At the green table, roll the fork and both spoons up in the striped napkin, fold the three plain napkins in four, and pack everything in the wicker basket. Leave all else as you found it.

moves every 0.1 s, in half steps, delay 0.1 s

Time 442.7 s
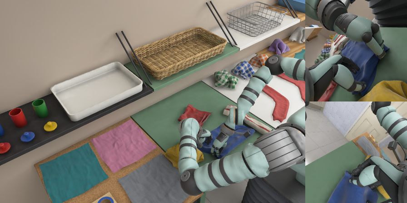C542 R564758443499600499418499442000t512531605i519542605m504544605e628671495 L551760460502600501418502442032t512486604i518441605m504441605e526711376

L508504502t501495500i500504500m500505500
L508504502t501495500i500504500m500505500
L508504502t501494500i500504500m500505500
L507502503i500504500m500506500
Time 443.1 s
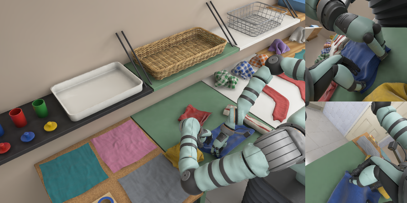C542 R564758443499600499418499442000t512531605i519542605m504544605e628671495 L552760460502600502418503442025t512485605i518446605m504448606e526711377

L507502503t501493500i500504501m500506500
Lt501493500i500504501m500506500
L506502501t500493500i500505500m500506500
L507502503t500492499i500507499m500506499
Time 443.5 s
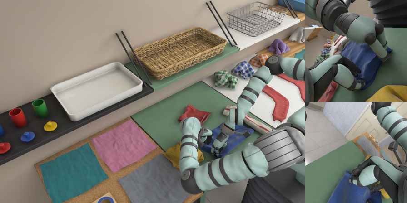C542 R564758443499600499418499442000t512531605i519542605m504544605e628671495 L553760461502600502418503442017t512481605i518450606m504453606e526711377

L507504503t500492499i500507499m500506499
Lt501493500m500505500
L504502500t501494500i500505499
Lt501493500i500504499
